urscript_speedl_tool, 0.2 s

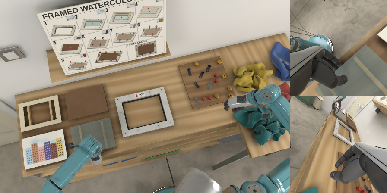R 406 1240 406, 0 100 0, -99 0 11, 7, tips 15 31 125, 15 62 125, 6 44 74. L -242 1308 229, -15 81 57, -20 -59 78, 20, tips 15 -29 124, 21 -64 125, 4 -64 125. Base. Camera 2159, 0 93 36, 100 0 0

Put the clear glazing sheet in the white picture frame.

speedl(in_tool([0.000, 0.000, 0.000, 0.00, 0.00, 0.00]), a=5) # right
rq_move(237) # right
set_thumb([0.000, 0.000, 0.000]) # right
set_index([0.000, 0.000, 0.000]) # right
set_middle([0.000, 0.000, 0.000]) # right
speedl(in_tool([0.000, 0.018, -0.013, -0.22, 0.01, 0.01]), a=5) # left
rq_move(203) # left
set_thumb([0.000, 0.000, 0.000]) # left
set_index([0.000, 0.005, 0.000]) # left
set_middle([0.000, 0.005, 0.000]) # left
set_base([0.000, 0.000, 0.00])
